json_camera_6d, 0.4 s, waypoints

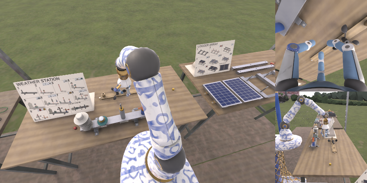R -86 6 797, 1 65 76, -50 -66 57, 37, tips 0 -27 147, 23 14 146, -23 13 146. Base. Head -14 50. Camera 757, 0 -64 -77
{"arm": {"position": [-0.086, 0.006, 0.797], "rotation": [-0.869, 0.381, -0.317, -0.495, -0.659, 0.566], "gripper": 0.037, "thumb": [0.000, -0.027, 0.147], "index": [0.023, 0.014, 0.146], "middle": [-0.023, 0.013, 0.146]}, "base": [0.000, 0.000, 0.000], "head": [-0.248, 0.878]}

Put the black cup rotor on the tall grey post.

{"arm": {"position": [-0.176, -0.021, 0.901], "rotation": [-0.741, 0.517, -0.429, -0.672, -0.568, 0.476], "gripper": 0.038, "thumb": [0.000, -0.027, 0.146], "index": [0.023, 0.014, 0.146], "middle": [-0.024, 0.013, 0.146]}, "base": [0.000, 0.000, 0.000], "head": [-0.245, 0.879]}
